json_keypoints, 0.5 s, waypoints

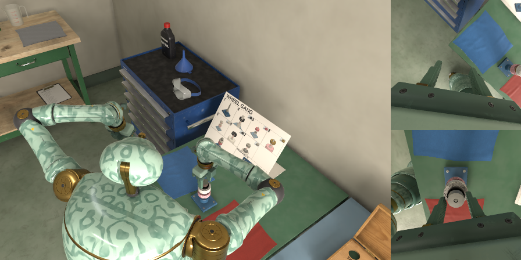R 436 -68 962, 0 1 -100, 96 -30 0, 43. L 407 280 1100, 33 -1 -94, 0 -100 1, 60. Base. Camera -341 -386 2050, 66 31 -68, 42 -91 0
{"right": {"points": [435.5, -68.6, 1082.1, 405.5, -58.6, 962.1, 465.8, -77.3, 962.1]}, "left": {"points": [367.7, 281.1, 1212.9, 407.2, 240.2, 1099.9, 407.2, 320.4, 1099.3]}, "base": [0.0, 0.0, 0.000]}

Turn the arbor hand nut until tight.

{"right": {"points": [434.9, -69.1, 1082.2, 426.2, -47.9, 962.3, 444.2, -88.1, 962.0]}, "left": {"points": [367.7, 281.3, 1212.9, 407.1, 240.4, 1099.8, 407.1, 320.7, 1099.3]}, "base": [0.0, -0.1, 0.000]}
